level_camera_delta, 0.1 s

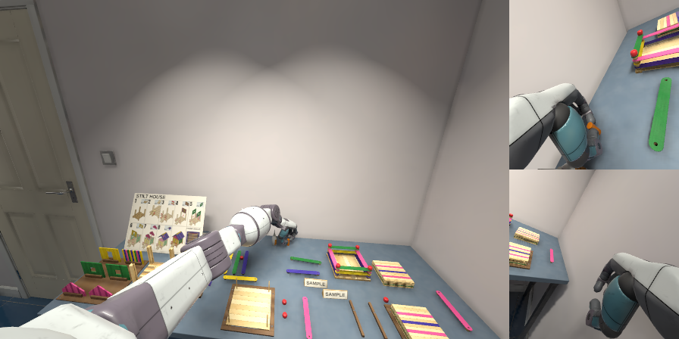R 686 542 119, 23 94 26, 63 -35 70, 6, tips 24 39 133, 26 78 135, 8 54 93. L 185 694 893, 4 100 3, -78 5 -62, 1, tips 24 -41 133, 27 -71 135, 9 -54 85. Base. Camera 713, 0 30 96, 100 0 0

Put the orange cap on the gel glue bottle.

R500500500500500500501t500500500i500500500m500500500 L500479500500500500499t501497499i501503498m500499497 B500500500
